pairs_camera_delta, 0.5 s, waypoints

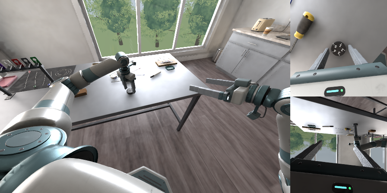R 269 -59 464, -55 -29 78, -83 31 -47, 128. L -121 -55 770, 6 63 77, 83 40 -39, 76. Camera 1395, 0 -69 -72

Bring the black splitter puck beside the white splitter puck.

R: position x=+0 y=+0 z=+0 rotation rx=+0.1 ry=+0.0 rz=+0.0 | L: position x=+1 y=+5 z=+6 rotation rx=+0.2 ry=+0.0 rz=-0.1
